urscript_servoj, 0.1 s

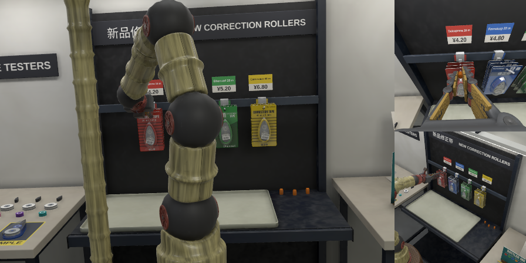R joints -31 -15 36 101 -113 27 -56, 660 253 356, 94 9 -31, 9 -100 0, 11. Torso joints 40. Base. Camera -919 -175 566, 97 15 -18, 15 -99 -5
servoj([-0.5496, -0.2684, 0.6209, 1.7615, -1.9635, 0.4668, -0.9809])
rq_move(233)
set_torso([0.040])
set_base([0.000, 0.000, 0.0000])

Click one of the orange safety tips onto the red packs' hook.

servoj([-0.5546, -0.2629, 0.6127, 1.7641, -1.9463, 0.4776, -0.9927])
rq_move(204)
set_base([0.000, 0.000, -0.0001])
